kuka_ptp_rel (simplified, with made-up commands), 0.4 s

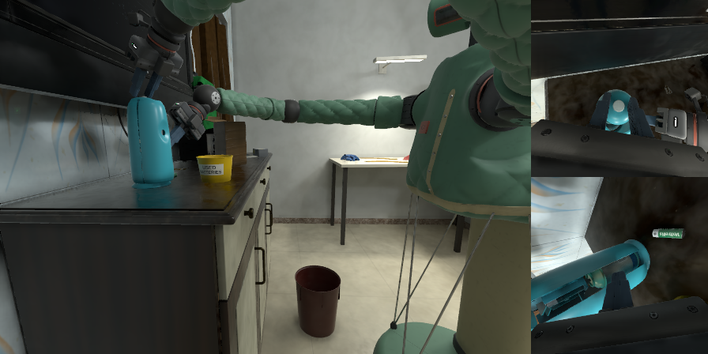R joints 94 23 -91 85 91 -43 -91, 939 132 1058, 38 64 -67, -28 -61 -74, 0. L joints 106 44 -92 92 82 -59 -152, 964 192 1191, 63 -28 -72, -41 -91 0, 29. Torso joints 604. Base. Camera 598 786 1077, 9 -98 -17, -100 -9 -2

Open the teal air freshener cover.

R: PTP_REL {A1 3.68, A2 -0.87, A3 -5.65, A4 10.00, A5 -26.61, A6 2.55, A7 11.28}
R: GRIP(0.2)
L: PTP_REL {A1 -0.16, A2 0.02, A3 -0.02, A4 -0.05, A5 -0.04, A6 0.11, A7 -0.06}
